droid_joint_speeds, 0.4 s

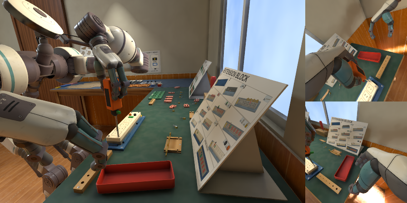R joints -18 104 52 95 126 -52 -6, 733 -439 153, -15 40 -91, 94 33 -1, 79, tips 22 8 153, 30 108 155, 6 108 154. L joints 123 15 -70 109 60 -96 64, 664 -177 214, -2 2 -100, -92 39 2, 36, tips 22 -29 153, 30 -85 154, 6 -86 154. Torso joints 277. Base. Camera 975 -629 329, -32 90 -28, 95 32 -6

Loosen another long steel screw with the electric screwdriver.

[0.00, 0.00, 0.00, 0.00, 0.00, 0.00, 0.00, 0.33, 0.000, 0.000, 0.000, 0.000, 0.000, 0.000, 0.000, 0.000, 0.000, 0.00, 0.00, 0.00, 0.00, 0.00, 0.00, 0.00, 0.82, 0.000, 0.000, 0.000, 0.000, 0.000, 0.000, 0.000, 0.000, 0.000, 0.000, 0.000, 0.000, 0.000]
